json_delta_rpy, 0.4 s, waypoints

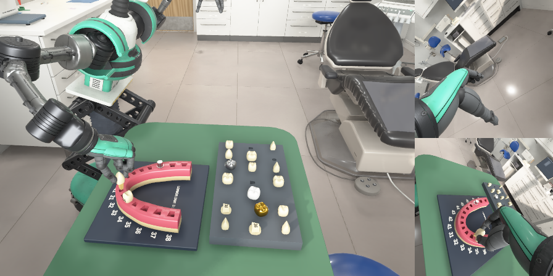R 316 -661 118, 1 1 -100, 71 70 1, 6, tips 15 31 124, 17 59 126, 6 45 62, -10 43 56, -22 42 51. L 408 434 279, 0 0 -100, -100 0 0, 96, tips 15 12 123, 21 -106 124, 4 -106 125, -13 -107 122, -28 -104 102. Base. Camera 584 -1186 584, -10 83 -55, 99 11 -1

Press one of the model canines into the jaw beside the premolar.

{"right": {"position": {"x": 0.0, "y": -0.1, "z": -10.4}, "rotation": {"roll": -0.6, "pitch": 0.8, "yaw": 0.1}, "grip": 0.00, "thumb": {"thumb_x": 2.5, "thumb_y": 17.0, "thumb_z": -5.2}, "index": {"index_x": 2.2, "index_y": -16.6, "index_z": -7.3}, "middle": {"middle_x": 0.0, "middle_y": 0.0, "middle_z": -0.1}, "ring": {"ring_x": -0.1, "ring_y": 0.2, "ring_z": -0.2}, "little": {"little_x": 0.7, "little_y": -0.8, "little_z": -0.1}}, "left": {"position": {"x": 0.2, "y": 0.3, "z": -0.2}}}
